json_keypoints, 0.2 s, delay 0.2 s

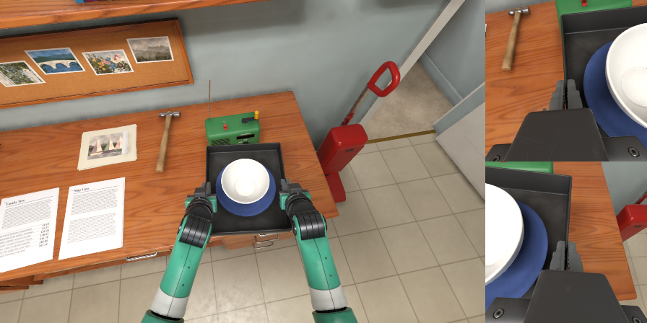R 541 -138 1027, 71 4 -70, 6 -100 0, 4. L 528 118 1028, 71 5 -71, 6 -100 -1, 4. Base. Head 0 63. Camera 263 0 1724, 45 0 -89, 0 -100 0
{"right": {"points": [456.3, -142.9, 1111.3, 540.7, -126.2, 1026.7, 542.1, -149.8, 1026.8]}, "left": {"points": [443.3, 111.7, 1112.5, 528.8, 105.8, 1027.7, 527.3, 129.4, 1027.9]}, "base": [0.0, 0.0, 0.000], "head": [0.001, 1.099]}

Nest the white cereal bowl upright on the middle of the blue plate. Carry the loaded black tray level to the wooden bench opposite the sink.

{"right": {"points": [510.0, -216.6, 1130.0, 593.1, -195.1, 1045.4, 596.0, -214.9, 1045.7]}, "left": {"points": [471.4, 34.9, 1131.5, 556.9, 38.7, 1046.8, 553.8, 58.6, 1046.9]}, "base": [-0.1, 0.0, 0.000], "head": [0.004, 1.100]}
